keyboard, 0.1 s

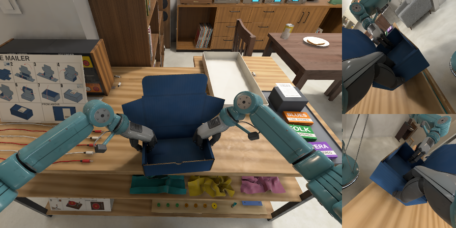R 125 532 351, -1 100 0, -100 -1 -6, 3, tips 15 37 124, 21 55 126, 4 57 125. L -94 526 330, 0 100 0, -98 0 -18, 4, tips 13 -39 124, 18 -56 125, 4 -58 125. Base. Head 0 46. Camera 598, 0 72 70, 100 0 0

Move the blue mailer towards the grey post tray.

R> x3 thumb -2 -1 1 L> x4 B 0 -1 0.0
